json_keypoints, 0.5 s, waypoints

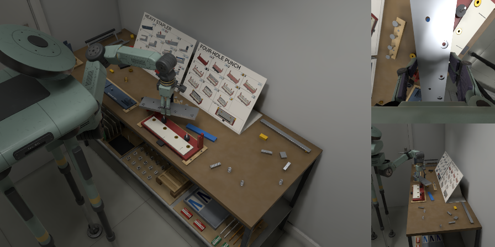R 594 -84 141, 1 0 -100, -88 -47 -1, 68. Base. Camera -123 -926 1201, 48 49 -73, 71 -70 0
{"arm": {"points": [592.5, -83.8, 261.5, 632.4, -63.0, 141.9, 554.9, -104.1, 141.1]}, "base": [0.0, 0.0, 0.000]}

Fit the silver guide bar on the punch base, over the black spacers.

{"arm": {"points": [574.3, -124.9, 262.0, 614.1, -119.9, 142.3, 536.7, -129.8, 141.6]}, "base": [0.1, 0.6, 0.000]}
